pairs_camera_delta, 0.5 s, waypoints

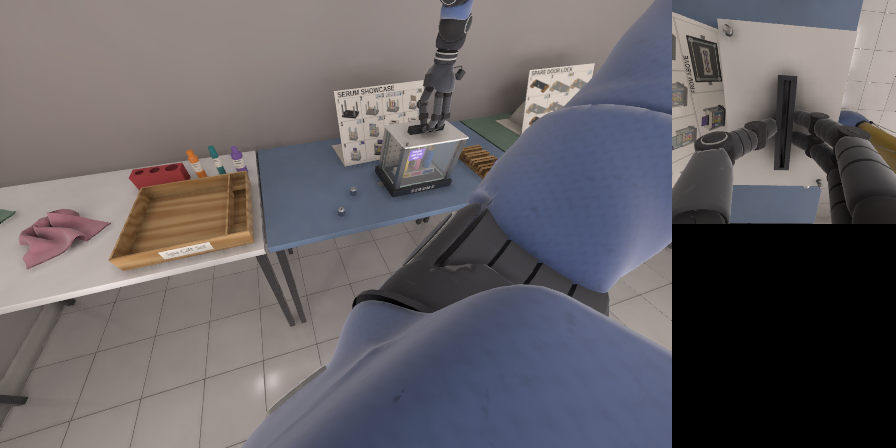R 320 -350 784, 2 68 73, 28 70 -66, 16, tips 0 -20 175, 15 19 177, -15 19 177. Base. Head -47 48. Camera 593, 0 -66 -75

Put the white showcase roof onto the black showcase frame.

position x=+0 y=+2 z=+2 grip=-15 thumb thumb_x=+0 thumb_y=+19 thumb_z=-8 index index_x=+0 index_y=-15 index_z=-5 middle middle_x=+0 middle_y=-15 middle_z=-6 | base forward=+0 left=+0 turn_left=+0.0
